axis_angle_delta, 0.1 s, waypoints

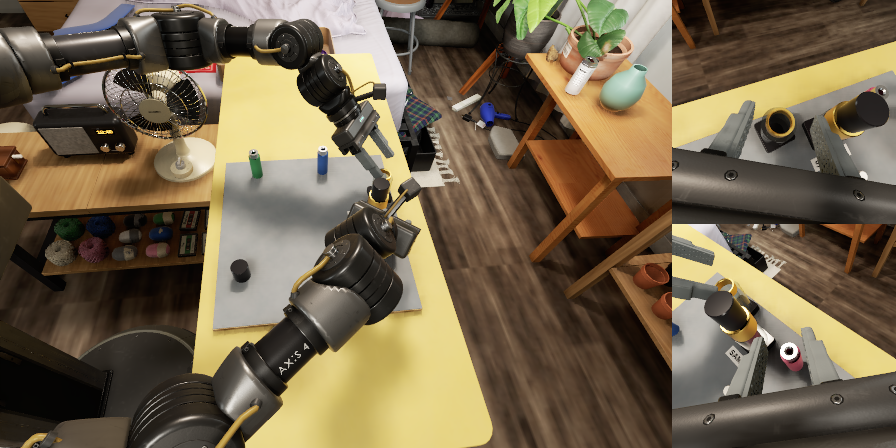R 740 119 131, 49 59 -64, 77 -64 0, 36. L 752 280 122, 59 -39 -71, -55 -83 0, 58. Base. Camera 552 -253 666, 12 57 -81, 99 -14 4

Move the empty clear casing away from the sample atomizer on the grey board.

right position: 0.0 0.0 0.0; rotation: 0.85 0.19 -0.50 0.4
left position: 0.5 -0.3 -3.8; rotation: -0.59 0.32 -0.74 0.2
base: 0.1 0.0 0.0
